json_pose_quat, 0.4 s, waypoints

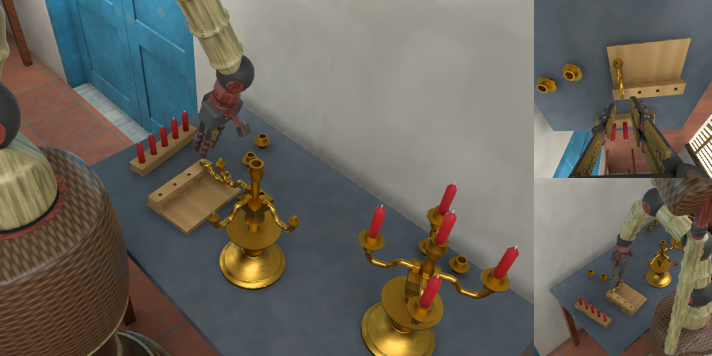R 505 85 871, -6 36 -93, -99 -14 2, 28. Base. Camera -22 -741 1700, 48 53 -70, 77 -64 4
{"arm": {"position": [0.505, 0.085, 0.871], "rotation": [0.116, -0.741, 0.645, 0.145], "gripper": 0.028}, "base": [0.000, 0.000, 0.000]}

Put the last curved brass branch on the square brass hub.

{"arm": {"position": [0.507, 0.087, 0.813], "rotation": [0.117, -0.758, 0.624, 0.151]}}
